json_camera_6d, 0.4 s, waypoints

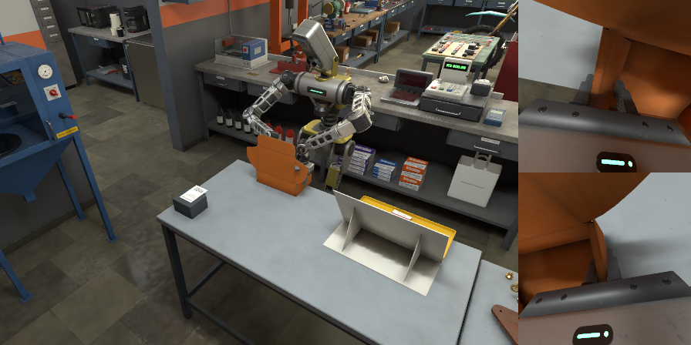R 15 11 1879, -25 95 19, -81 -31 50, 9. L 213 52 1785, 1 85 53, -82 -30 49, 39. Base. Camera 1883, -3 -83 -56
{"right": {"position": [0.015, 0.011, 1.879], "rotation": [-0.528, 0.027, -0.849, -0.812, -0.309, 0.495], "gripper": 0.009}, "left": {"position": [0.213, 0.052, 1.785], "rotation": [-0.578, 0.436, -0.690, -0.816, -0.302, 0.493], "gripper": 0.039}, "base": [0.000, 0.000, 0.000]}

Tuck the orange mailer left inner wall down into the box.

{"right": {"position": [0.016, 0.016, 1.881], "rotation": [-0.527, 0.025, -0.849, -0.813, -0.307, 0.496], "gripper": 0.008}, "left": {"position": [0.204, 0.066, 1.772], "rotation": [-0.559, 0.203, -0.804, -0.816, -0.304, 0.491], "gripper": 0.035}, "base": [0.000, 0.000, 0.000]}
